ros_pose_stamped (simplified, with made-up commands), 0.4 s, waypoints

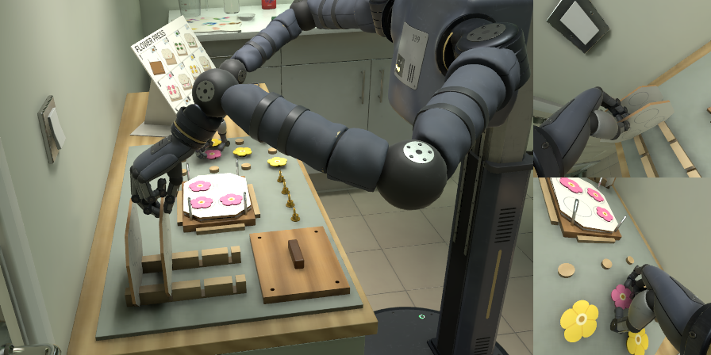R 529 -261 15, 0 0 -100, 78 62 0, 27, tips 16 18 107, 16 76 108, 6 44 68, -10 41 61, -22 40 55. L 645 253 167, 0 0 -100, -100 2 0, 0, tips 15 -39 124, 24 -54 126, 6 -55 125, -9 -40 61, -21 -40 55. Base. Camera 594 1087 635, -13 -88 -46, -99 17 -3
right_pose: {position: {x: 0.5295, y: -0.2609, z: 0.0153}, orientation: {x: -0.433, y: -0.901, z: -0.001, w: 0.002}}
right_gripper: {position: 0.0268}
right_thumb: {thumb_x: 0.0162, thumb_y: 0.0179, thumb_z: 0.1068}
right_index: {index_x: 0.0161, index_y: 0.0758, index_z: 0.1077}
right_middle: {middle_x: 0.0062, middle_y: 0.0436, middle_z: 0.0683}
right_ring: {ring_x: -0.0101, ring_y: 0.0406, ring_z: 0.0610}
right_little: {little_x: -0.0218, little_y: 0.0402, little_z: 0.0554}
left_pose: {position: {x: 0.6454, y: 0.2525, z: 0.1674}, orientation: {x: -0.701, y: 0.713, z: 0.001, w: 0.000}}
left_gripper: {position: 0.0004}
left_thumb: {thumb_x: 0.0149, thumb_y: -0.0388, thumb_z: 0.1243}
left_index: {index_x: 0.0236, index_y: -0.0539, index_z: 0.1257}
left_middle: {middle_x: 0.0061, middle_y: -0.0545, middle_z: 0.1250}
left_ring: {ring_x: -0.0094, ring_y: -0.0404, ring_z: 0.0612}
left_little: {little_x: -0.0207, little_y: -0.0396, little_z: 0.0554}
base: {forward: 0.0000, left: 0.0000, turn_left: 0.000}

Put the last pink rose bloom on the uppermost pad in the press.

right_pose: {position: {x: 0.5263, y: -0.2247, z: 0.0579}, orientation: {x: -0.463, y: -0.886, z: -0.001, w: 0.003}}
right_gripper: {position: 0.0117}
right_thumb: {thumb_x: 0.0161, thumb_y: 0.0202, thumb_z: 0.1060}
right_index: {index_x: 0.0166, index_y: 0.0731, index_z: 0.1073}
right_middle: {middle_x: 0.0062, middle_y: 0.0436, middle_z: 0.0689}
right_ring: {ring_x: -0.0102, ring_y: 0.0404, ring_z: 0.0611}
right_little: {little_x: -0.0215, little_y: 0.0403, little_z: 0.0555}
left_pose: {position: {x: 0.5915, y: 0.2490, z: 0.2044}, orientation: {x: -0.634, y: 0.771, z: 0.041, w: 0.044}}
left_gripper: {position: 0.0000}
left_thumb: {thumb_x: 0.0160, thumb_y: -0.0510, thumb_z: 0.1201}
left_index: {index_x: 0.0219, index_y: -0.0467, index_z: 0.1230}
left_middle: {middle_x: 0.0056, middle_y: -0.0486, middle_z: 0.1221}
left_ring: {ring_x: -0.0098, ring_y: -0.0409, ring_z: 0.0573}
left_little: {little_x: -0.0207, little_y: -0.0401, little_z: 0.0527}
